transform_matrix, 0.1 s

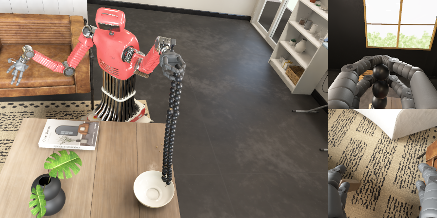R 660 -439 225, 55 -19 -81, -33 -95 0, 126, tips 18 -74 147, 18 74 147, -18 74 147, -18 -74 147. L 566 836 903, 63 77 -1, 77 -63 -1, 0, tips 19 4 144, 18 -5 145, -18 -7 144, -18 2 145. Camera 1363 1269 1488, -66 -38 -65, -60 78 16
right matrix: 0.768 -0.325 0.552 0.660 -0.261 -0.946 -0.193 -0.439 0.585 0.004 -0.811 0.225; gripper: 0.126; thumb: 0.018 -0.074 0.147; index: 0.018 0.074 0.147; middle: -0.018 0.074 0.147; ring: -0.018 -0.074 0.147
left matrix: 0.011 0.775 0.632 0.566 0.002 -0.632 0.775 0.836 1.000 -0.008 -0.008 0.903; gripper: 0.000; thumb: 0.019 0.004 0.144; index: 0.018 -0.005 0.145; middle: -0.018 -0.007 0.144; ring: -0.018 0.002 0.145

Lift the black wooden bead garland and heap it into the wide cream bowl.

right matrix: 0.768 -0.325 0.552 0.660 -0.262 -0.946 -0.193 -0.440 0.585 0.003 -0.811 0.225
left matrix: -0.015 0.791 0.611 0.561 -0.022 -0.612 0.791 0.850 1.000 -0.002 0.027 0.904; thumb: 0.019 -0.022 0.127; index: 0.018 0.032 0.117; middle: -0.018 0.030 0.118; ring: -0.018 -0.035 0.116
